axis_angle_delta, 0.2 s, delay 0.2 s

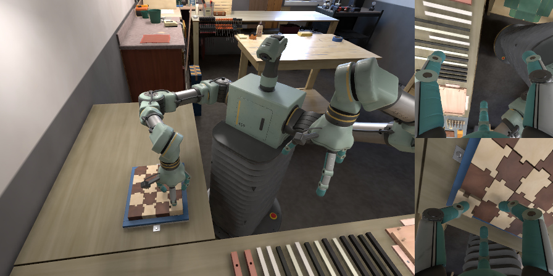R 529 -30 64, 0 0 -100, -65 -76 0, 62, tips 0 -39 146, 33 20 146, -34 20 147. L 318 312 290, 0 0 -100, 0 -100 0, 142, tips 0 82 147, 71 -41 147, -71 -41 147. Base. Camera 802 347 703, -58 -49 -64, -66 75 3

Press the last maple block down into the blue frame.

right position: -0.1 0.0 -2.1; rotation: -0.60 0.77 0.19 0.1; gripper: 6.2; thumb: 0.0 0.0 0.0; index: 0.0 0.0 0.0; middle: 0.0 0.0 0.0
left position: 0.0 0.0 0.0; rotation: 0.57 -0.79 0.23 0.1
base: 0.0 0.0 0.0
